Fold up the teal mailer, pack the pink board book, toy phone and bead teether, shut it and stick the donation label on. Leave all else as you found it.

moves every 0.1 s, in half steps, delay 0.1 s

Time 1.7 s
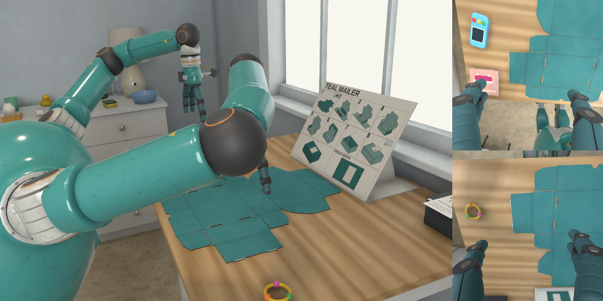C521 R509586443500600500462500593126t500425646i512574647m488574647e500540370 L472570536500600499537499407126t500575645i512426647m488426647e404529562

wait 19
L500498500
R500502500 L500494500e508508504
Re499492498 L500486500e509510508
Re499488498 L500482500e508504507
Re499486498 L500478500e506496505
R500504500e499484498 L500472500e507492502
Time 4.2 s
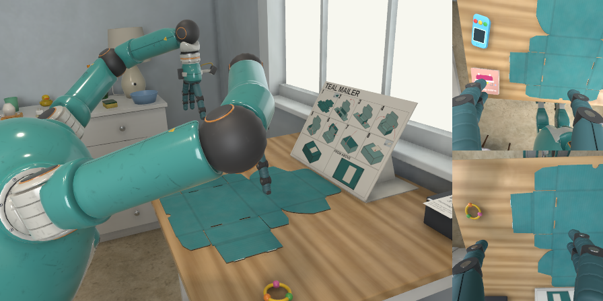C521 R509586444500600500462500593126t500425646i512574647m488574647e500539370 L472568536500600499537499407126t500575645i512426647m488426647e405531563

Re499480498 L500466500e506486501
Re499478498 L499464498e506482501
Re499474498 L499460498502500499500e506476501
Re499472498 L500458500e504472499
Re497470500 L500458500e503468498
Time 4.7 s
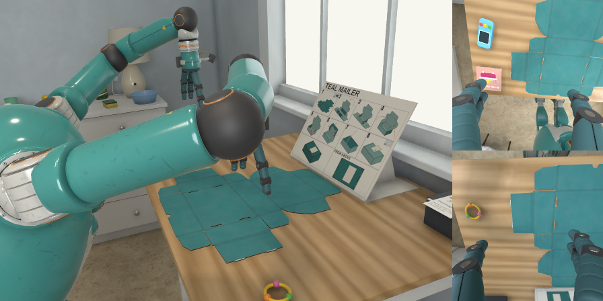C521 R509586444500600500462500593126t500425646i512574647m488574647e500533370 L472558535501600500537499407126t500575645i512426647m488426647e407526563

Re497470500 L500458500e503468498
Re496468501 L500456500e502466496
R502502499e494468502 L500458500e501464494
Re494470502 L500460500e501468494
Re494474502 L500462500e501470494
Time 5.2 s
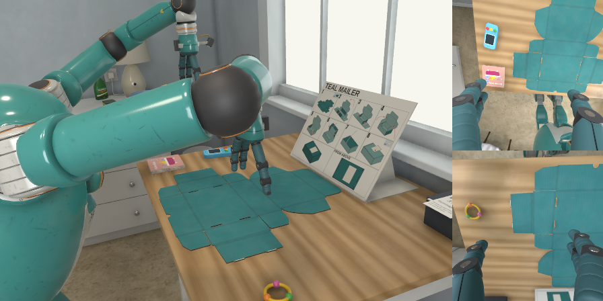C521 R509587443500600500462500593126t500425646i512574647m488574647e499525370 L472546536501600500537500407126t500575645i512426647m488426647e407517562

R500498500e492472503 L500466500e499470496
Re491474504 L500470500e500476493
R500498500e492476503 L500476500e499480496
R500500500e495486504 L502488499e502490496
Re494488502 L503488500e503496498
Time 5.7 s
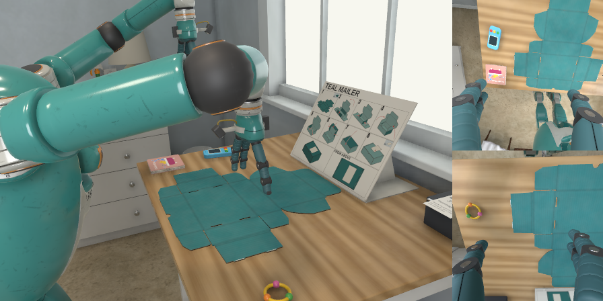C521 R509587443499600500462500593126t500425646i512574647m488574647e497518371 L471538535501600500537499407126t500575645i512426647m488426647e408510561

L501492502500500500500e503498498
L501500502e506502498
Le507508500
hold
L499498498
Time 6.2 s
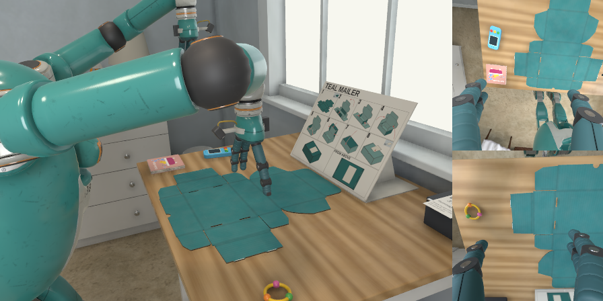C521 R509587444499600500462500593126t500425646i512574647m488574647e496517371 L472537536500600500537500407126t500575645i512426647m488426647e409510560

hold
B500501500
B501506499
B503513498
B505521497
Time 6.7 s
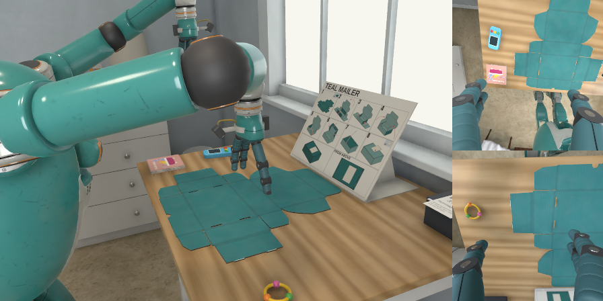C521 R509586444499600500462500593126t500425646i512574647m488574647e496516372 L472537536500600500537500407126t500575645i512426647m488426647e409510561

B506527496
B506530495
B506530495
B506527496
B505521497
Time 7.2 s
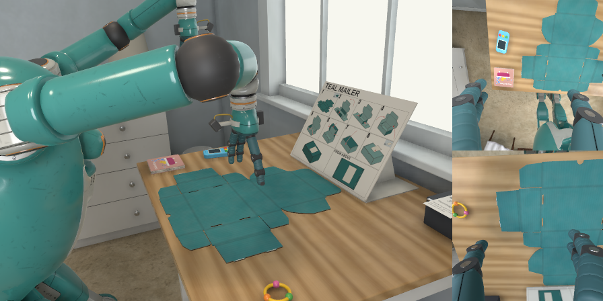C521 R506586456499600500464500593126t500425646i512574647m488574647e492516384 L471537549500600500535500406126t500575645i512426647m488426647e408510575

B503513498
hold
hold
hold
hold
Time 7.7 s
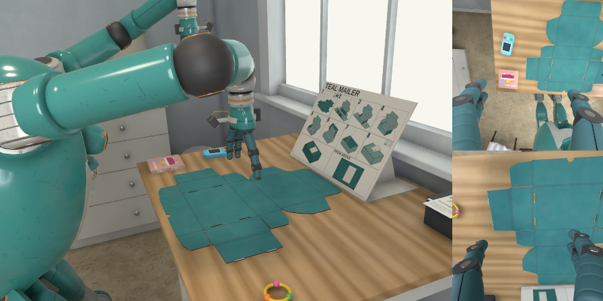C521 R506586462500600500464500593126t500425646i512574647m488574647e491516389 L471537555500600500535499406126t500575645i512426647m488426647e408510581

hold
hold
hold
R497508500t500501500i500499500m500499500 Lt500499500i500501500m500501500
R488544507506500501500t500509500i500491500m500491500 L500506500t500491500i500509500m500509500
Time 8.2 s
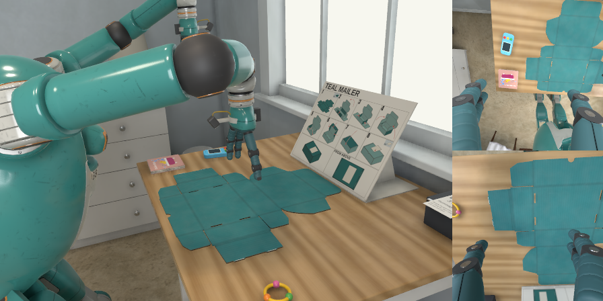C521 R506586462500600500464500593126t500425646i512574647m488574647e491516389 L471537555500600500535500406126t500575645i512426647m488426647e408510581

R475582514511502504500t500512500i500488500m500488500 L500512500t500488500i500512500m500512500e494496502
R468604517514502505500t500511500i500489500m500489500 L500514500t500489500i500511500m500511500e490492503
R470596517512500503500t500508499i500490499m500490499 L500512500t500492500i500511500m500511500e490492503
R482560509508500501500t500506500i500489500m500489500 Lt500493500i500511500m500511500
R494520505t500506500i500489500m500489500 Lt500494500i500511500m500511500
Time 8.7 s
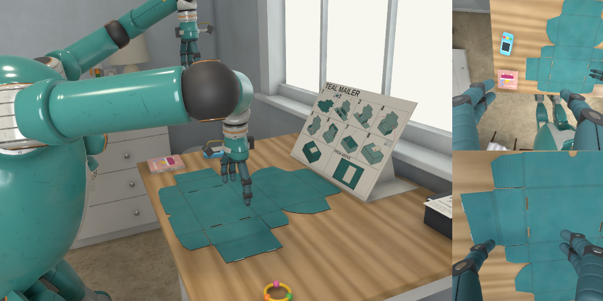C521 R499606465497600508465491593103t500439646i512559647m488559647e493527389 L471539555500600500535500406104t500561646i512440647m488440647e407509581

Rt500506500i500488500m500488500 Lt500494500i500511500m500511500
Rt500507500i500489496m500489496 Lt500494499i500511496m500511496
Rt500508500i500489491m500489491 Lt500493500i500511492m500511492
R502500499t500509500i500487485m500487485 Lt500492499i500513485m500513485
Rt500509497i500489488m500489488 L502504496497500500500t500491496i500512487m500512487
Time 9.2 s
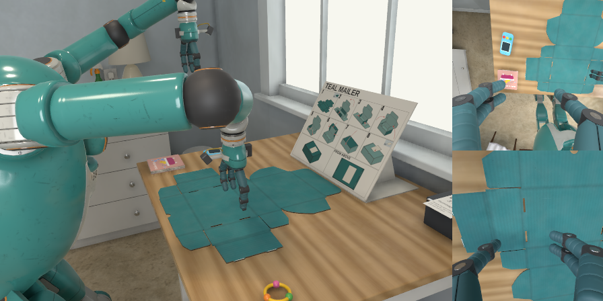C521 R498609466497599510465490593075t500449646i512541643m488541643e493529389 L471540555500600500535500406075t500552646i512459643m488459643e406509581

Rt500509493i500489493m500489493 L503508488493500500500t500491493i500511492m500511492
Rt500509489i500491497m500491497 L504512479487498500500t500491490i500510497m500510497
Rt500512487i500494499m500494499 L507516470482496499500t500487487i500506499m500506499
Rt500510490i500496499m500496499 L509518458476496501500t500489491i500504500m500504500
Rt500508495i500498500m500498500 L509520448470496500500t500492495
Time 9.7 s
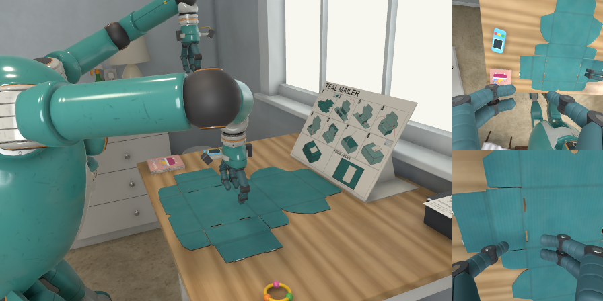C521 R499609466497599510465490593043t500465635i512525631m488525631e493529389 L472542550501600491536491407043t500536635i512476631m488476631e407511582

Rt500506498 L510520440464492502500t500495498
Rt500505500 L509520436458488504500t500495500
Rt500504500 L511514427451486504500t500496500
L510506423446484508500
L511496422440480513500
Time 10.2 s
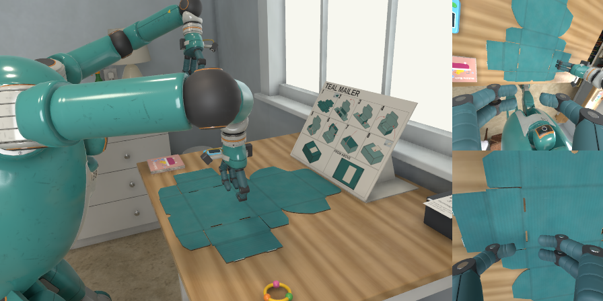C521 R499609466497599510465490593030t500475629i512523631m488523631e493529389 L475547533501590457544461419031t500525629i512477631m488477631e408519583

L514484422435474516500
L517472430431470522500
L521460442426468528500
L530450457421464534500
L540446477417460542500
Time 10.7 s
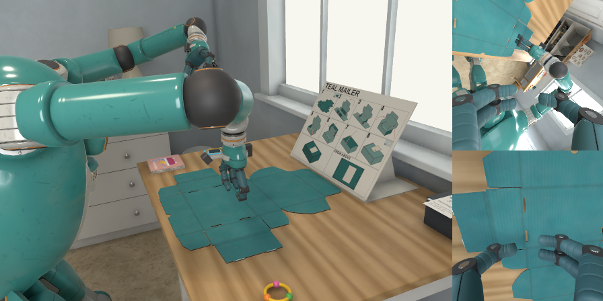C521 R499609466497599510465489593029t500476630i512523631m488523631e493529389 L479540512505550413568435467030t500524629i512477631m488477631e408532585

L553454500415458553500e482578503
L566478521415456566500
L581518535413456580500
L588570541417458592500
L587618543418462601500e476600481
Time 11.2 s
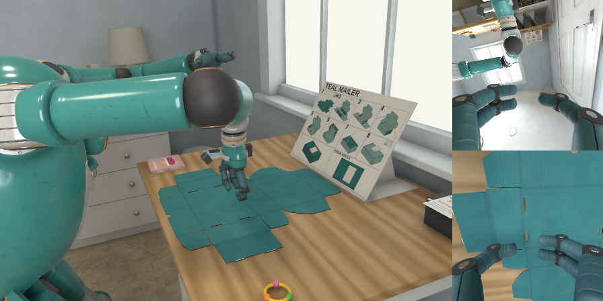C521 R499609466497599510465490593029t500476630i512523631m488523631e493529389 L496531514535486407592486537030t500524629i512477631m488477631e403551585

L576656541416464605500e472604473
L562682536419464605500e468596471
L548688524427464599500
L536674505443464588500
L528646484463468575500
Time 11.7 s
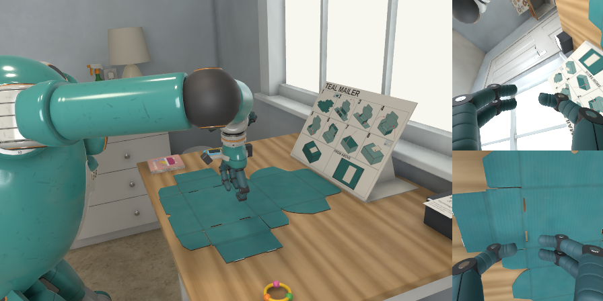C521 R499609466497599510465490593029t500476630i512523631m488523631e493529389 L516572525580484443539587531030t500524629i512477631m488477631e397575579

L524620472481474564500
L522598469496476555500
L514584479510478550500
L510572500522480546500e541478492
L507564530535482544500e538472494
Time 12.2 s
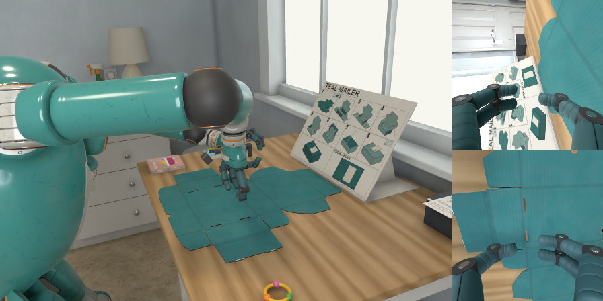C521 R499609466497599510465490593029t500476630i512523631m488523631e493529389 L522605520590527465478596518030t500524629i512477631m488477631e403579573

L500556553545488544500e537464500
L490540567548496544500e534458505
L482528569545506544500e528458507
L476516561541512542500e524460505
L471508552534518539500e521462504
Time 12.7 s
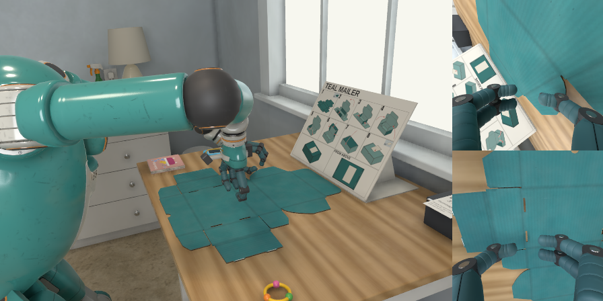C521 R499609466497599510465490593029t500476630i512523631m488523631e493529389 L520619533572569490443567548030t500524629i512477631m488477631e412570574

L465502544527522540500e518464504
L462496536522524539500e517466502
L460490527518526537500e516468501
L460488520514526535500
L459484516510526533500
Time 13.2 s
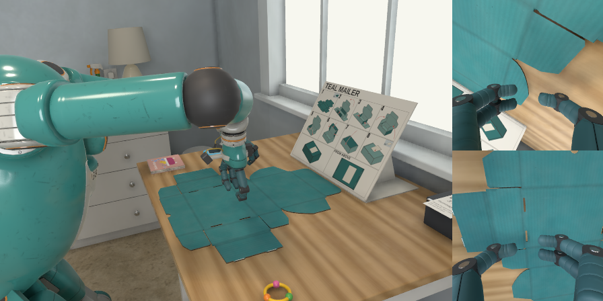C521 R499609466497599510465490593029t500476630i512523631m488523631e493528389 L510620544542590497439531573030t500524629i512477631m488477631e416561575

L461480512506526531500
L465478506502526526500
L468478504500524523500
L472480503499522518500
L476480501498520517500
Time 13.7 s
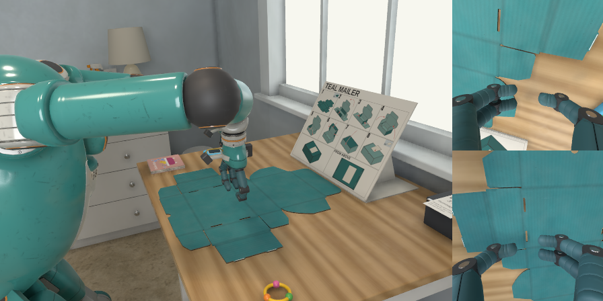C521 R499609466497599510465490593029t500476630i512523631m488523631e493528389 L499615547517598494453513587030t500524629i512477631m488477631e419554575

L478484501498516514500
L484486499498512511500
L490488500498508507500
L494492499498506504500
L496498501
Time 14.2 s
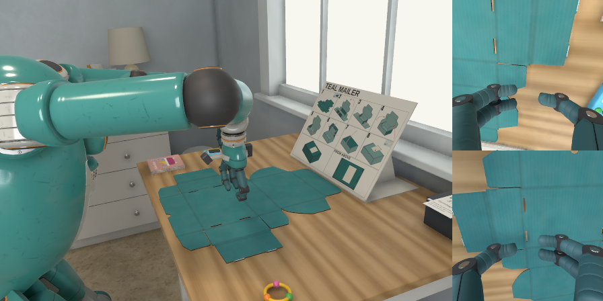C521 R499609466497599510465490593029t500476630i512523631m488523631e493528389 L494610547505599490465511593030t500524629i512477631m488477631e420551575

hold
hold
hold
R480524533494500499500 L503530490497500500500
R459550566488500497500 L507558480
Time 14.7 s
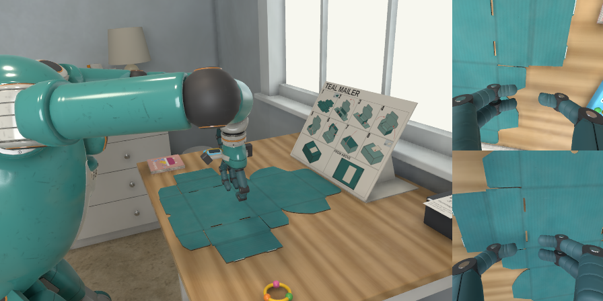C521 R499609466497599510465490593029t500476630i512523631m488523631e493528389 L493610547504599490466511593030t500524629i512477631m488477631e420551575

R455560574486500495500 L507566480497500500500
R462556563489500496500e499528593 L506556485496500498500
R474554539493500498500 L503546490
R486550518 L501538494
R496548505 L502532496
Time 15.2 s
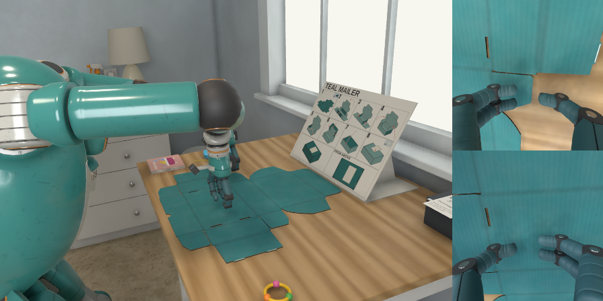C521 R489623481499600500465500594029t500476630i512523631m488523631e494537411 L495625543504599487466514593030t500524629i512477631m488477631e421559572

R500546500 L500530497
R500528500 L500518500
R500518497
Rt500501500i500499500m500499500 L499512498t500501502
Rt500504499i500497500m500497500
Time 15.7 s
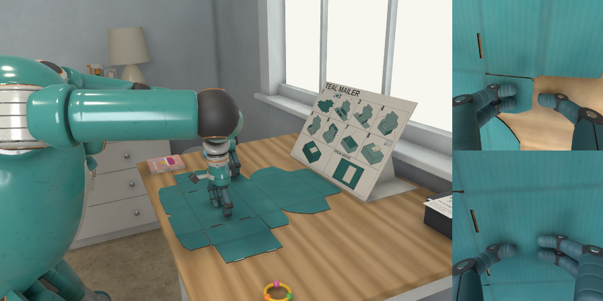C521 R488630482500600501465500594029t500476628i512522629m488522629e493541413 L495629542505599487466514593028t500523628i512477631m488477631e421561571

Rt500508498i500494499m500494499 L499510498t500501503
Ri500494499m500494499 L501504494
Ri500496500m500496500 L503498488t500502504
Rt500500502i500500502m500500502 L508498477
R502512493t500498503i500502503m500502503 L510498473e513494490
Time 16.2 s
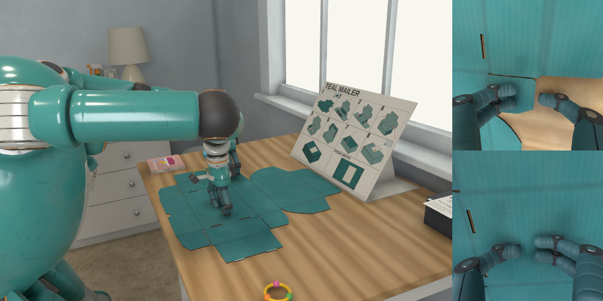C521 R488630482500600501465499594017t500483625i512517627m488517627e493542413 L495628541505599488466513593030t500524630i512477631m488477631e422561570

Rt500496503i500503503m500503503 L508500481
hold
Rt500495503i500504503m500504503 Lt500496500
L502504493t500495499
Rt500495503m500505503
Ri500505503 L500500497t500494498
Rt500495503 L499496498497500500500t500493498
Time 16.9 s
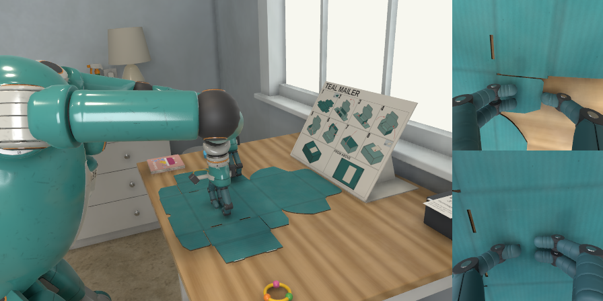C521 R488630482500600501465499594018t500482626i512517627m488517628e493542413 L496628538505599488465513593033t500528631i512477631m488477631e424560569

L500488497494500499500t500493498
L502478493492500499500t500493497
L504474489490500497500
L505472486490500497500
L503482488493500498500t500493497
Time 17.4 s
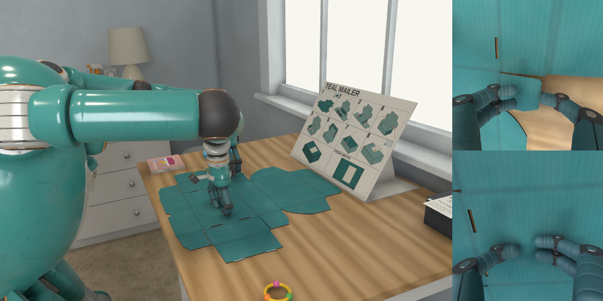C521 R488630482500600501465499594019t500481626i512518627m488518628e493542413 L496624539506598484465517592030t500525631i512477631m488477631e422559571

Rt500496503 L503494490t500494497
Lt500494497
Lt500494497
hold
L503494488496500498500
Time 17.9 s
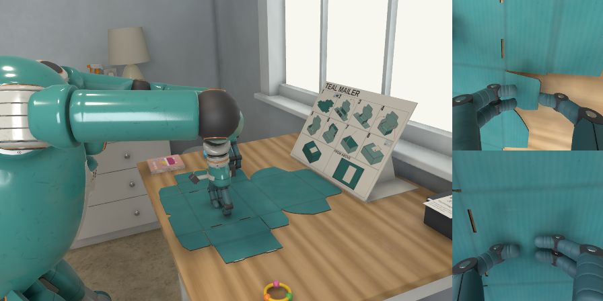C521 R488630482500600501465499594020t500481626i512518627m488518628e493542413 L496622538507598481465520592029t500523629i512477631m488477631e421558572

L506482481490500497500
L508472474486502495500
L510470467482502493500t500496499
L507478490486500495500t500502502
L494492522t500505502
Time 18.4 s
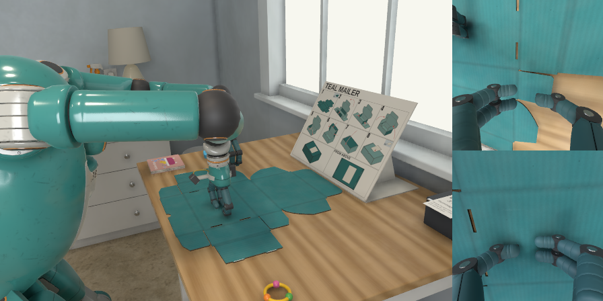C521 R488630482500600501465499594020t500481626i512518628m488518628e493542413 L498617533510596473467529590024t500519627i512477631m488477631e421558572

L487512542
L486532541501500502500
L492546526504500502500
L498550511507500502500
L504540492
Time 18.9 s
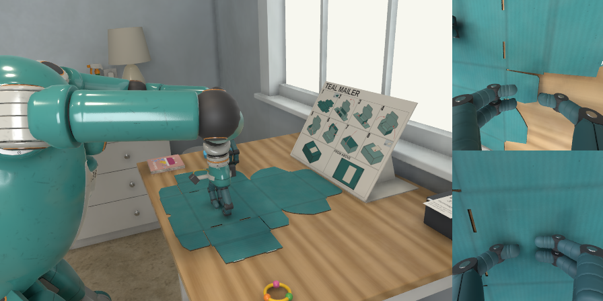C521 R488630482500600501465499594020t500481626i512518628m488518628e493542413 L495620540511595471467531589029t500523629i512477631m488477631e417560575

L511518472
L514494459496500498500
L518474457489500496500
L517464450486500495500t500496499
L518462444486500495500t500493499e514490492
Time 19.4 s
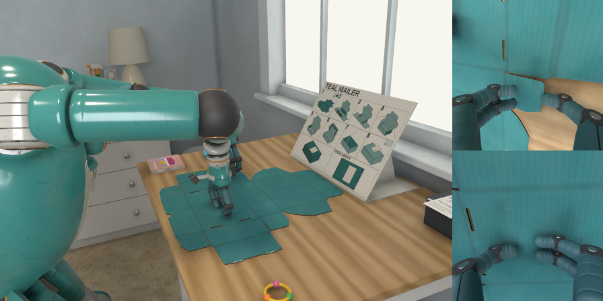C521 R489630482500600500465500594023t500479627i512518628m488518628e493541413 L498623536511595471467531589035t500530631i512477631m488477631e419562572

L518468437488502497500t500490499
L520480430t500489499
L521498427t500489499
L521516427498500501500t500492500
L522518446501498502500t500496500
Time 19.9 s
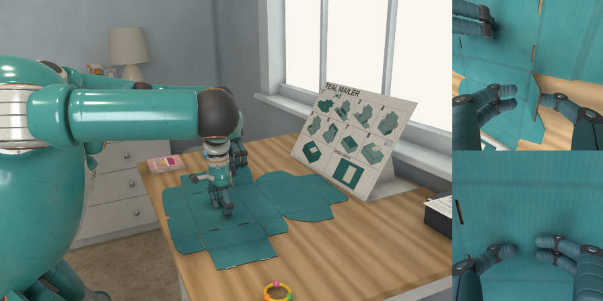C521 R488630481500600500465500594024t500477627i512519628m488519628e493541413 L502616521513593465468538587027t500521629i512477631m488477631e425561567

L519534456504500502500t500499500
L515542466t500501501
L508538484t500502501
L503530498t500504502
Lt500505505i500502499m500504498
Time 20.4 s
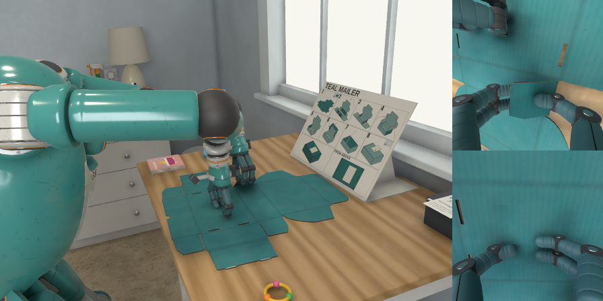C521 R489630481500600500465500594024t500478627i512519628m488519628e493541413 L506623511512593467468535588025t500517626i512476632m488474632e431564559

Lt500507506i500504498m500505497
Lt500508508m500506497
Lt500510508i500505497m500507496
Lt500507506i500503498m500505497
Lt500503505i500505498m500506497
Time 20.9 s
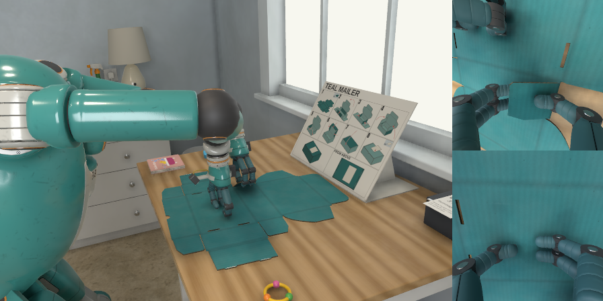C521 R489630481500600500465500594024t500478627i512519628m488519628e493541413 L506624510512594467468535588026t500518624i512475632m488474632e431564559

Lt500500503i500507497m500508496
L496488515501498502500t500498502i500509496m500510495
L490454530504498502500t500498503
L475434536507500502500m500506498
L457434540511500504500t500506504i500496503m500496503e478454547
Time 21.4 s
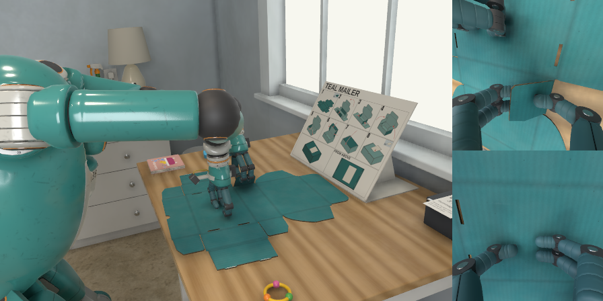C521 R489630481500600500465500594024t500477627i512519628m488519628e493541413 L505620513511594469467533588017t500516626i512483628m488482628e430562561

L436456538512500506500t500508503i500494503m500494503
L426478531511500504500
L452496516t500503501
L486500505502500503500
hold
